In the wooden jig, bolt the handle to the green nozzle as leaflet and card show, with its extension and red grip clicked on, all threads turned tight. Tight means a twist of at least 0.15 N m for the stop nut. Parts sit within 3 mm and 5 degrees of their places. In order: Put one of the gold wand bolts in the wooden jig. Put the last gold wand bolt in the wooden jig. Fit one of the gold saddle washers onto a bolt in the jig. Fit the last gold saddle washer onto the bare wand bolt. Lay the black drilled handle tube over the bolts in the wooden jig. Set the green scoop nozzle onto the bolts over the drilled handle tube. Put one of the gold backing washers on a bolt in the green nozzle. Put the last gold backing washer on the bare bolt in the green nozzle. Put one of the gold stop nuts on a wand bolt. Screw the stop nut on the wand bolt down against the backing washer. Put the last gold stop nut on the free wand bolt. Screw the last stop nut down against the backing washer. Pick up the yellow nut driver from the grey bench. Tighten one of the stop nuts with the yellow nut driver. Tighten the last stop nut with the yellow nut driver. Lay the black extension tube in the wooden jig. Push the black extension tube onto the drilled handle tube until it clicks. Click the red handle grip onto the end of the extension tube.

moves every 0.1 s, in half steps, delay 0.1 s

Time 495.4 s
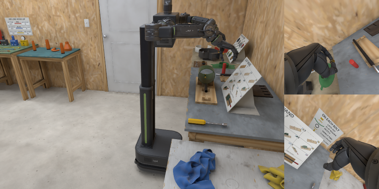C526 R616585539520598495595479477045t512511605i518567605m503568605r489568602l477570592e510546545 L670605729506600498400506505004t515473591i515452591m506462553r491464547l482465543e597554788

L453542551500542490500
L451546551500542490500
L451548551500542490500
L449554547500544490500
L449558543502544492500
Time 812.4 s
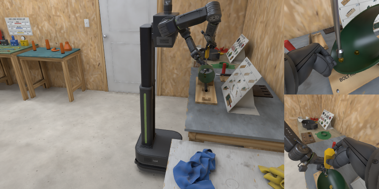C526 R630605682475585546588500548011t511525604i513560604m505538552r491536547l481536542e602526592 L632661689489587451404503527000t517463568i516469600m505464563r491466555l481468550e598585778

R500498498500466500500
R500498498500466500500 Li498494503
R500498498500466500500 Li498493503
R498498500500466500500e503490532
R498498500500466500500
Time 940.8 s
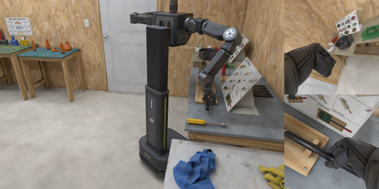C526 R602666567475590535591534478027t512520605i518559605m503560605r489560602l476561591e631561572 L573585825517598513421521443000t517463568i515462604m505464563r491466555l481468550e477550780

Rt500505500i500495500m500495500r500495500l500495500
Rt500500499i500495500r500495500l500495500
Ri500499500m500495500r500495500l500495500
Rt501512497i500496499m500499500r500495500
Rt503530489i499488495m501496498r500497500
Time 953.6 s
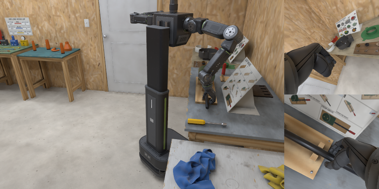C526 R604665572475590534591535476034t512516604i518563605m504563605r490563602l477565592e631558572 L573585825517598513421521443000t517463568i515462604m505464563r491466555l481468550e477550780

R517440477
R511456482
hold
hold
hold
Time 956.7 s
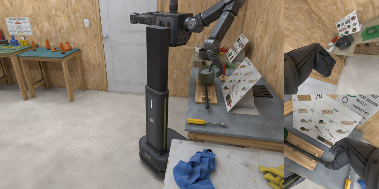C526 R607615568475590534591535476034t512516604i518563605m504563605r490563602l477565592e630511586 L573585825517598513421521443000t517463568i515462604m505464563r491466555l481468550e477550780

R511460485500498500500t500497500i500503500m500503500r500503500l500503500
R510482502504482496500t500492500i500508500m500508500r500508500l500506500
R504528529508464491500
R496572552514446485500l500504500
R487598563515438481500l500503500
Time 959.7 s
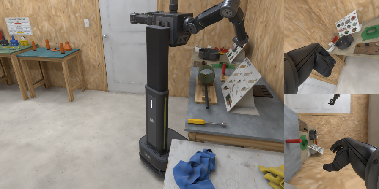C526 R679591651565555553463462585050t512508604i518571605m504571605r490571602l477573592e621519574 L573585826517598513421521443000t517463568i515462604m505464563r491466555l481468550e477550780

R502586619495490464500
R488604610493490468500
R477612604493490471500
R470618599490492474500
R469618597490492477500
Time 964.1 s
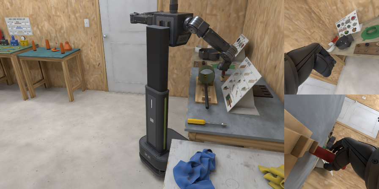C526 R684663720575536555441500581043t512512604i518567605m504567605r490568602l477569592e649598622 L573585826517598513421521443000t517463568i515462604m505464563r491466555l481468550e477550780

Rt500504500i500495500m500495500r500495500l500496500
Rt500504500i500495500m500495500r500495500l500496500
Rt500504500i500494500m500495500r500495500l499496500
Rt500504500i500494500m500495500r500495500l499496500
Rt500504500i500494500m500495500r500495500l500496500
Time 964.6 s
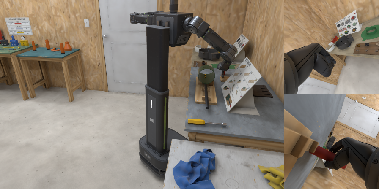C526 R684663720575536555441500581029t512518604i518559606m504560605r490560602l477563592e649598622 L573585826517598513421521443000t517463568i515462604m505464563r491466555l481468550e477550780

Rt500504500i500494500m500495500r500495500l500495500
Rt500499500i500499500m500495500r500495500l500495500
Rm500495500r500495500l500495500
Rt501506499i500496499m500499499r500494500l500492500
Rt501515497i500492498m500499499l500494500
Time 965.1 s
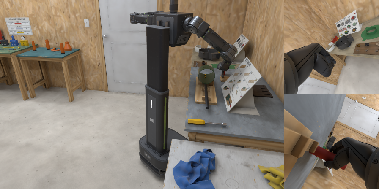C526 R684663720575536555441500581026t512517605i518556606m504554606r490553602l477556592e649598622 L573585826517598513421521443000t517463568i515462604m505464563r491466555l481468550e477550780

Rt501521495i500489497m500499499r500498499
Rt501521494m500497499r500498499
Ri499489497r500497499
Rr500498499l501498499
hold
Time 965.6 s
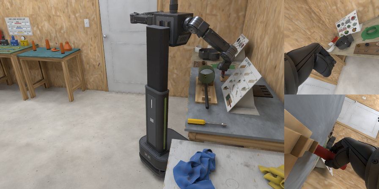C526 R684663720575536555441500581022t513520604i517555606m503554605r489551602l476552592e649598622 L573585826517598513421521443000t517463568i515462604m505464563r491466555l481468550e477550780

hold
R499472496
R498446491499498501500
R497426473491494508500
R496420450479488516500t499518495i500487496l501500500
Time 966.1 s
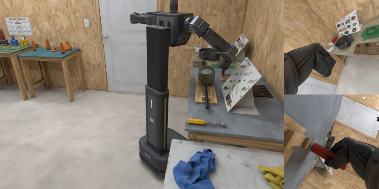C526 R684658720575537555441501581022t514520604i517555606m503554605r489551602l477552591e649597620 L573585826517598513421521443000t517463568i515462604m505464563r491466555l481468550e477550780

R492424432472484520500
R489432419466484522500
R489442413466486522500
R490446407466488522500e548318500
R493454415469492520500
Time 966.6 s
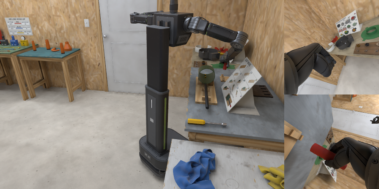C526 R682643705562558553432508573022t513520604i517555606m503554605r489551602l477553592e658573609 L573585826517598513421521443000t517463568i515462604m505464563r491466555l481468550e477550780

R495464432475496514500t498519495l499500500
R497474449481498512500e507420507
R497478460484498509500e499450496
R498480462485498508500e492468483
R498480464487498506500e490480477
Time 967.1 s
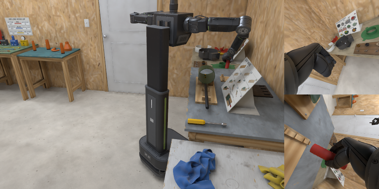C526 R680637693555571545428512569022t512520605i517555606m503554605r489551602l476554592e661550608 L573585826517598513421521443000t517463568i515462604m505464563r491466555l481468550e477550780

R496480463485498508500e486488469
R496472450482498510500e477490453
R494464433475498511500e468492440
R493456417471500513500e460492431
R490450402465502515500e449502422
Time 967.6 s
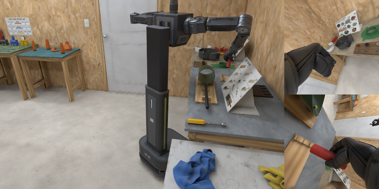C526 R679631683548579537426515565022t512520605i517555606m503554605r489551602l476554592e657546599 L573585826517598513421521443000t517463568i515462604m505464563r491466555l481468550e477551780

R486444392461504516500e440522412
R481444386461508516500e430540413
R477446381461512516500
R470450379462514518500
R464454379462516518500e432534442
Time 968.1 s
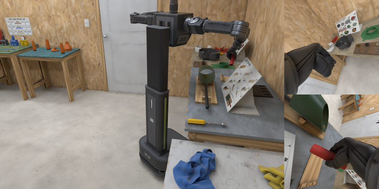C526 R675620659540591513427523564022t511520605i517555606m503554605r489551602l476554592e643551581 L573585825517598513421521443000t517463568i515462604m505464563r491466555l481468550e477550780

R458460382464520516500e432520448
R451466383464524516500t501519494i500488496r501499500l500498500e432506454
R446474382466528517500e427494455
R440480385468530515500e424480458
R434488387471532515500e421466460
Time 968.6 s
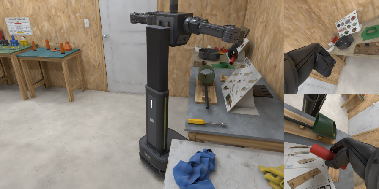C526 R665613633528595484435531569022t512520604i518554606m503554605r490552602l476553592e627557569 L573585826517598513421521443000t517463568i515462604m505464563r491466555l481468550e477550780

R429494394472534514500e418454466 Le501502499
R428502401475538514500e419440473
R427508407478540514500t501519495r500498499l501497499e423426480
R428512411479540513500e428416489
R431514414482542513500e438408499
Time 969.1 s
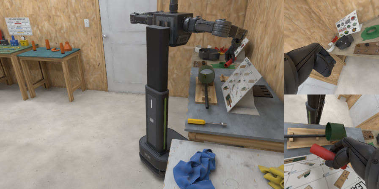C526 R650613611512592462452539579022t512520604i518554606m503554605r490551602l477553592e609547562 L573585825517598513421521443000t517463568i515462604m505464563r491466555l481468550e477550780

R437518417484542512500e445416504
R442518420487544509500r500499500l500499500
R445520423487544506500
R446522425490544507500
R449526425490544507500
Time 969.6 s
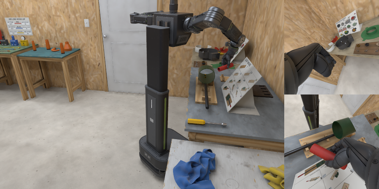C526 R636617593491587452476545586022t512520604i518554605m503554605r490551602l477553592e596531562 L573585825517598513421521443000t517463568i515462604m505464563r491466555l481468550e477550780

R453526427491544505500e454488503
R456526430493544504500e456494502
R458526433494546503500e459498502
R460526434494546503500e464498502
R461528436496546501500e471496504
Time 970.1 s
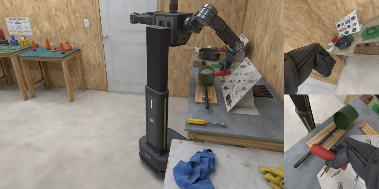C526 R626623578472584453503549587022t512520604i518554605m503554605r490551602l477553592e586528563 L573585825517598513421521443000t517463568i515462604m505464563r491466555l481468550e477550780

R462528437497544503500e486490505
R464528438497544503500e500482506
R465528437497546500500e515474508
R467528439497546500500e518480505
R468528440499546499500e515490502
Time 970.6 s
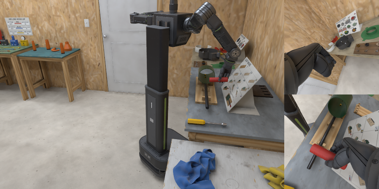C526 R617629565457583464532551580022t512520604i518554605m503554605r490551602l477553592e583526564 L573585825517598513421521443000t517463568i515462604m505464563r491466555l481468550e477550780

R469528442499544499500e507502499
R471528443497546497500e493516495
R471528443497546497500
R471528443499546499500
R470528446500544497500
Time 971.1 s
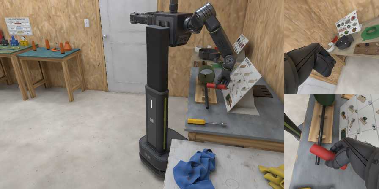C526 R610635553448583480557551564022t512520604i518554605m503554605r490551602l477553592e584527564 L573585825517598513421521443000t517463568i515462604m505464563r491466555l481468550e477550780

R472528447500544497500
R472528447499546496500
R473526449499546496500
R473526449499546496500
R474526450500544494500e466546498
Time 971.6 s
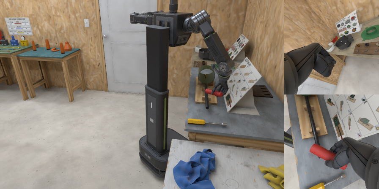C526 R604641542446584499577549541022t512520604i518554605m503554605r490551602l477553592e578535562 L573585825517598513421521443000t517463568i515462604m505464563r491466555l481468550e477550780

R473526452500544494500e467546500
R473524452502544496500e469548501
R473524452500546497500m500498500e477544502
R474524453500546497500
R473526455499546496500
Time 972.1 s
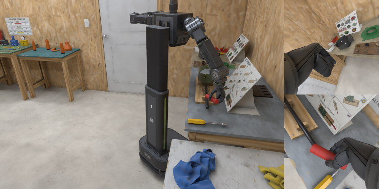C526 R598647532452586517588546513022t512520604i518554605m503554605r490551602l477553592e571545562 L573585825517598513421521443000t517463568i515462604m505464563r491466555l481468550e477550780

R475528458500546494500
R474530459500544494500
R478534463500544494500
R480540469500542497500
R487552485500530497500
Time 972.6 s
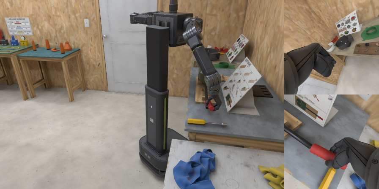C526 R593653524464587532589543484022t512520604i518554606m503554605r490551602l477553592e568556563 L573585825517598513421521443000t517463568i515462604m505464563r491466555l481468550e477551780

R496556498
R500542506
hold
R501506501499500501500
hold
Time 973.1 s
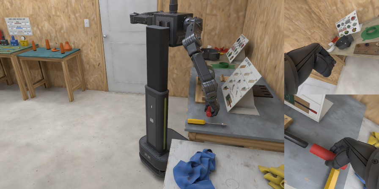C526 R592662523468588536587542475022t512520604i518554606m503554605r490551602l477553592e569566564 L573585825517598513421521443000t517463568i515462604m505464563r491466555l481468550e477551780

R501500501
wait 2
R504500502 B500500499
R508500503500498500500 B500500497
R512498505 B500500495
R515498505500496500500 B500500494
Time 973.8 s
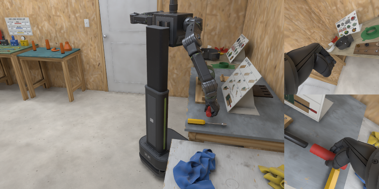C526 R592662523468588536587542475022t512520604i518554606m503554605r490551602l477553592e568566564 L574585825517598513421521443000t517463568i515462604m505464563r491466555l481468550e478551780

R518498505 B500500492
R522500507500496500500 B500500491
R525500509500496500500 B500500490
R529500511500494500500 B500500489
R534498512500494500500 B500500487
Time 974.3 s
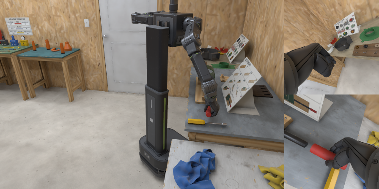C526 R591662523468588536587542474022t512520604i518554606m503554605r490551602l477553592e567565562 L578585824517598512419521446000t517463568i515462604m505464563r491466555l481468550e481551782

R538500513500492500500e513498496 B500500485
R540500514500492500500e511498497 B500500484
R541500515500492500500 B500500483
R546498516500492500500 B500500483
R547498517500492500500 B500500482
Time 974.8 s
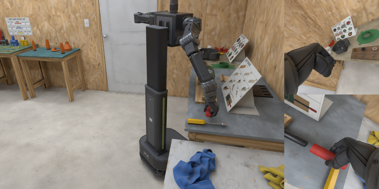C526 R591662523468588536587543474022t512520604i518554606m503554605r490551602l477553592e564564560 L587585822518598511416521450000t517463568i515462604m505464563r491466555l481468550e488550786

R550500519500490500500 B500500480
R552500520500490500500 B500500479
R554500520500490500500 B500500478
R557498519501490498500 B500500478
R558498521501488498500 B500500477
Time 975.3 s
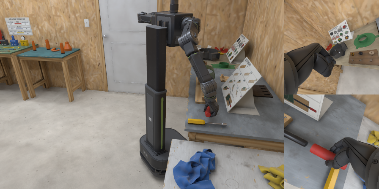C526 R590662523468588536586543474022t512520604i518554606m503554605r490551602l477553592e561562557 L598585818519598510412521457000t517463568i515462604m505464563r491466555l481468550e497550789

R560498521501488498500 B500500477
R560500523500488500500 B500500476
R561500522500488500500 B500500476
R562500523498488499500 B500500475
R562500522500488500500 B500500475
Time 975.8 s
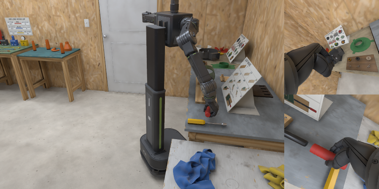C526 R590662523468588536587542474022t512520604i518554606m503554605r490551602l477553592e558560553 L612585813520598508409521465000t517463568i515462604m505464563r491466555l481468550e507550793

R563498524500488500500e535496489 B500500475
R564498523500488500500e534496490 B500500476
R563498523500488500500 B500500475
R561500523500488500500 B500500475
R560500523500488500500 B500500476
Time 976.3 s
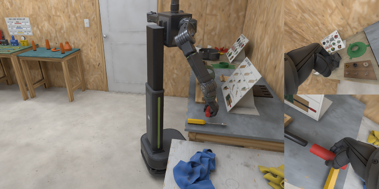C526 R590662523468588536587542473022t512520604i518554606m503554605r490551602l477553592e554559549 L625585806520598506406521473000t517463568i515462604m505464563r491466555l481468550e519551796

R561500522501488498500 B500500476
R560498523501488498500 B500500476
R559498521500488500500 B500500477
R556498521500488500500 B500500478
R555500519500490500500 B500500478
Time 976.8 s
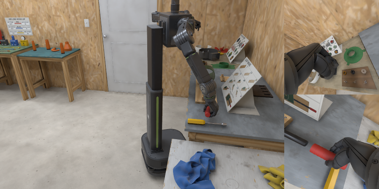C526 R590662523468588536587542474022t512520604i518554606m503554605r490551602l477553592e552557546 L637585798521598504404521482000t517463568i515462604m505464563r491466555l481468550e531551798

R554500520500490500500e533500494 B500500479
R551500518500490500500 B500500480
R549498518500490500500 B500500481
R545498516500490500500 B500500482
R543498517498492499500 B500500483
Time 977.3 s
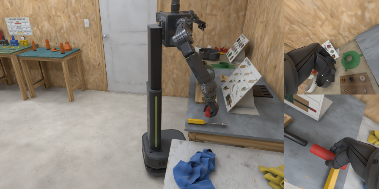C526 R590662523468587536587543474022t512520604i518554606m503554605r490551602l477553592e551557544 L647585791521598503403521489000t517463568i515462604m505464563r491466555l481468550e541550799

R541500515501492498500 B500500484
R537500516501492498500 B500500485
R534500512500494500500 B500500486
R530498511500494500500 B500500488
R526498509500494500500 B500500489
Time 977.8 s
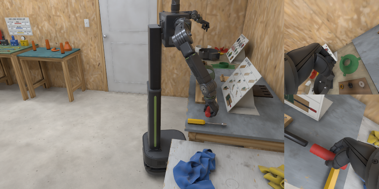C526 R590662523468588536587542474022t512520604i518554606m503554605r490551602l477553592e549557542 L654585784521598502402521495000t517463568i515462604m505464563r491466555l481468550e549550799

R522498510 B500500490
R520498509500496500500 B500500492
R517498506500496500500 B500500494
R513498505 B500500495
R509500504 B500500496
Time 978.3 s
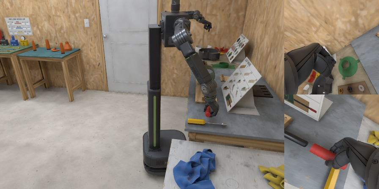C526 R591662523468588536587542474022t512520604i518554606m503554605r490551602l477553592e549556541 L658585781521598501402521498000t517463568i515462604m505464563r491466555l481468550e553550798

R505500503
hold
hold
Rt500519495i499488496m501497499
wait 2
R501506506502498498500
